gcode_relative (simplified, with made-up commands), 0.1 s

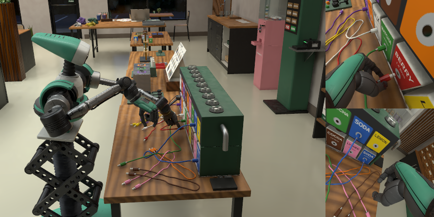R 471 -330 263, 1 -1 -100, 98 -18 1, 14, tips 15 27 124, 15 67 125, 6 43 74, -10 40 66, -22 39 60. L 642 86 55, 49 -18 -85, 1 -98 21, 6, tips 18 -30 124, 16 -56 125, 7 -46 62, -10 -43 55, -22 -42 50. Base. Camera 480 -1735 875, 3 93 -36, 100 -4 -2

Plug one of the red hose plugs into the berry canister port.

T1 G91 G1 X0.0 Y0.0 Z0.0 A0.0 B0.0 C0.0 S13.9
T2 G91 G1 X3.0 Y0.1 Z0.1 A0.0 B0.0 C0.0 S0.0
